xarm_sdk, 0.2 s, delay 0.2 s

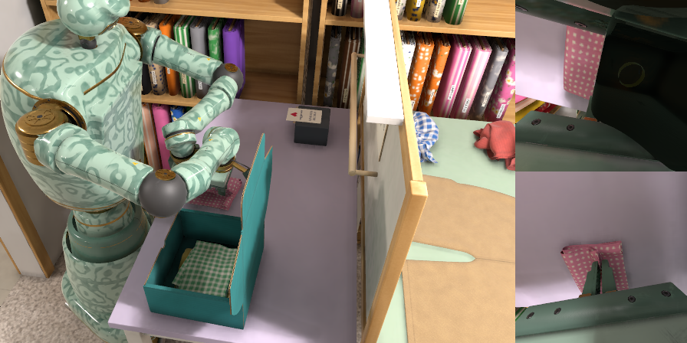R 421 -34 43, -8 20 -98, -10 -98 -19, 5. L 326 -26 44, 0 19 -98, -9 -98 -19, 6. Base. Camera 669 -945 944, -12 74 -66, 99 16 0
right.set_servo_cartesian([421.0, -33.9, 42.8, -169.0, 5.3, -4.5])
right.set_gripper_position(41)
left.set_servo_cartesian([326.3, -25.8, 43.8, -169.1, 0.9, -5.2])
left.set_gripper_position(46)
base.move(0.0, 0.0, 0.0)

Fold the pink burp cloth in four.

right.set_servo_cartesian([420.7, -38.9, 31.1, -170.5, 5.7, -4.7])
right.set_gripper_position(0)
left.set_servo_cartesian([326.0, -30.1, 32.8, -170.4, 1.0, -5.2])
left.set_gripper_position(39)
base.move(-0.1, 0.2, 0.0)
